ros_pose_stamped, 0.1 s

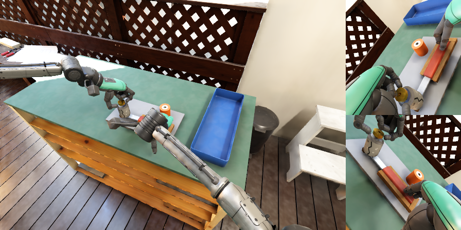R 493 166 47, 1 1 -100, 87 49 1, 96, tips 15 -12 123, 21 106 124, 4 107 125, -13 107 122, -28 104 102. L 516 359 80, -1 1 -100, -95 32 1, 20, tips 17 -22 107, 17 -71 108, 6 -44 74, -10 -41 66, -21 -39 60. Base. Camera 235 -81 541, 56 38 -74, 56 -83 -1
right_pose: {position: {x: 0.4927, y: 0.1661, z: 0.0474}, orientation: {x: -0.503, y: -0.864, z: -0.006, w: 0.000}}
right_gripper: {position: 0.0960}
right_thumb: {thumb_x: 0.0150, thumb_y: -0.0121, thumb_z: 0.1231}
right_index: {index_x: 0.0211, index_y: 0.1057, index_z: 0.1242}
right_middle: {middle_x: 0.0041, middle_y: 0.1066, middle_z: 0.1252}
right_ring: {ring_x: -0.0125, ring_y: 0.1067, ring_z: 0.1216}
right_little: {little_x: -0.0281, little_y: 0.1044, little_z: 0.1022}
left_pose: {position: {x: 0.5164, y: 0.3591, z: 0.0802}, orientation: {x: 0.583, y: -0.813, z: -0.006, w: 0.001}}
left_gripper: {position: 0.0200}
left_thumb: {thumb_x: 0.0168, thumb_y: -0.0222, thumb_z: 0.1066}
left_index: {index_x: 0.0168, index_y: -0.0709, index_z: 0.1075}
left_middle: {middle_x: 0.0064, middle_y: -0.0436, middle_z: 0.0740}
left_ring: {ring_x: -0.0098, ring_y: -0.0405, ring_z: 0.0658}
left_little: {little_x: -0.0215, little_y: -0.0388, little_z: 0.0597}
base: {forward: 0.0000, left: 0.0000, turn_left: 0.000}

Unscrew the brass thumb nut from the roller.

right_pose: {position: {x: 0.4925, y: 0.1650, z: 0.0449}, orientation: {x: -0.504, y: -0.864, z: -0.001, w: 0.003}}
right_thumb: {thumb_x: 0.0149, thumb_y: -0.0120, thumb_z: 0.1231}
right_middle: {middle_x: 0.0038, middle_y: 0.1042, middle_z: 0.1258}
left_pose: {position: {x: 0.5181, y: 0.3593, z: 0.0806}, orientation: {x: 0.439, y: -0.899, z: -0.003, w: 0.002}}
left_gripper: {position: 0.0199}
left_thumb: {thumb_x: 0.0166, thumb_y: -0.0224, thumb_z: 0.1064}
left_index: {index_x: 0.0173, index_y: -0.0702, index_z: 0.1080}
left_middle: {middle_x: 0.0064, middle_y: -0.0435, middle_z: 0.0734}
left_ring: {ring_x: -0.0099, ring_y: -0.0408, ring_z: 0.0651}
left_little: {little_x: -0.0211, little_y: -0.0393, little_z: 0.0593}
base: {forward: 0.0001, left: 0.0000, turn_left: 0.000}
